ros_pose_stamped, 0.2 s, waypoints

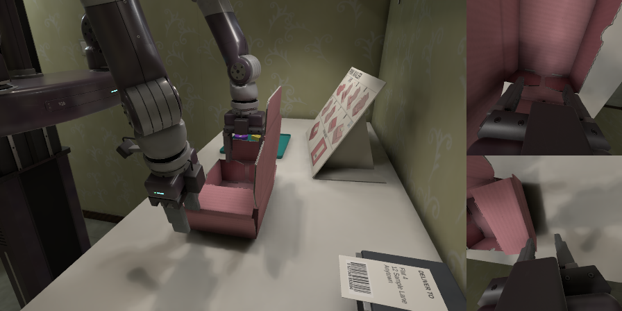R 433 -152 74, -1 30 -95, 0 -95 -30, 41. L 474 125 79, 0 1 -100, -100 -1 0, 80. Base. Camera 647 -551 365, -27 89 -37, 96 28 -3
right_pose: {position: {x: 0.4334, y: -0.1518, z: 0.0744}, orientation: {x: -0.988, y: -0.003, z: 0.004, w: 0.154}}
right_gripper: {position: 0.0415}
left_pose: {position: {x: 0.4735, y: 0.1252, z: 0.0786}, orientation: {x: -0.711, y: 0.704, z: 0.001, w: 0.003}}
left_gripper: {position: 0.0798}
base: {forward: 0.0000, left: 0.0000, turn_left: 0.000}

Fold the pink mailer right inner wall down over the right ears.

right_pose: {position: {x: 0.4346, y: -0.1471, z: 0.0681}, orientation: {x: -0.974, y: -0.003, z: 0.007, w: 0.227}}
right_gripper: {position: 0.0622}
left_pose: {position: {x: 0.4711, y: 0.1247, z: 0.0703}, orientation: {x: -0.711, y: 0.703, z: 0.001, w: 0.001}}
left_gripper: {position: 0.0800}
base: {forward: -0.0001, left: 0.0000, turn_left: 0.001}
